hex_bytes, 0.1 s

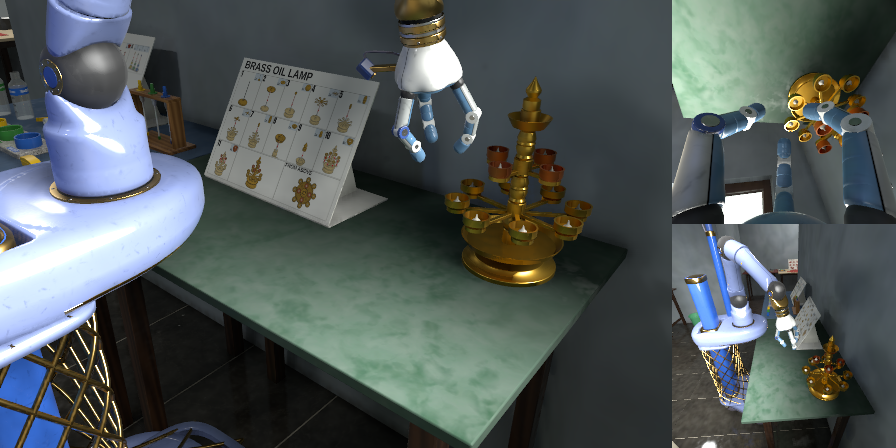R 144 251 775, 20 97 11, 81 -23 54, 50, tips 0 -33 147, 28 17 146, -28 17 147. Base. Camera 500, 0 44 90, 100 0 0

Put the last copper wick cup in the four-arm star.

8097F6804800800800A61800800800800800800800800800800800800
